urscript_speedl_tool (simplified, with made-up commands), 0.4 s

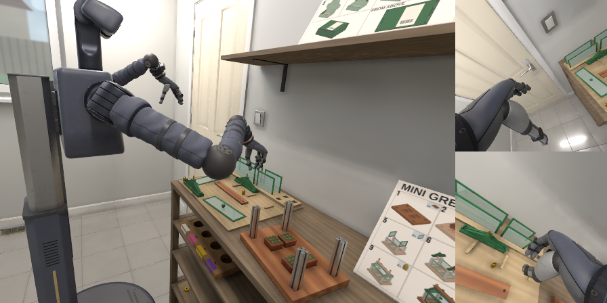R 142 320 955, 5 100 2, 88 -5 46, 19, tips 15 28 125, 24 62 126, 6 62 126, -10 40 66, -22 39 60. L -297 96 1269, 0 100 0, -79 0 -61, 96, tips 15 12 123, 21 -106 124, 4 -106 125, -13 -107 122, -28 -104 102. Base. Camera 484, 2 26 96, 100 -8 0

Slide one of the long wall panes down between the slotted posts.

right: speedl(in_tool([0.204, 0.126, 0.027, -0.01, 0.00, -0.08]), a=5)
right: rq_move(217)
right: set_thumb([0.000, -0.003, 0.003])
right: set_index([0.002, 0.006, 0.003])
right: set_middle([0.000, 0.006, 0.002])
right: set_ring([0.001, 0.000, 0.003])
right: set_little([0.000, 0.000, 0.000])
left: speedl(in_tool([0.000, 0.000, 0.000, 0.00, 0.00, 0.00]), a=5)
left: rq_move(0)
left: set_thumb([0.000, 0.000, 0.000])
left: set_index([0.000, 0.000, 0.000])
left: set_middle([0.000, 0.000, 0.000])
left: set_ring([0.000, 0.000, 0.000])
left: set_little([0.000, 0.000, 0.000])
set_base([0.000, 0.000, 0.000])
